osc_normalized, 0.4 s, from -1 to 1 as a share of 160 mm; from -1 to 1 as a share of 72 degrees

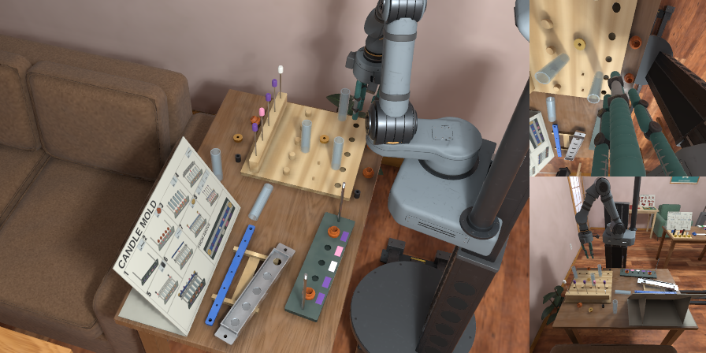R 331 -152 193, 3 9 -100, -48 -87 -10, 36. Base. Camera 23 1120 1498, 27 -56 -78, -90 -43 -1

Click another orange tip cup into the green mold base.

[-0.194, -0.313, -0.214, 0.002, 0.002, -0.080, 0.44, 0.000, 0.000, 0.000]
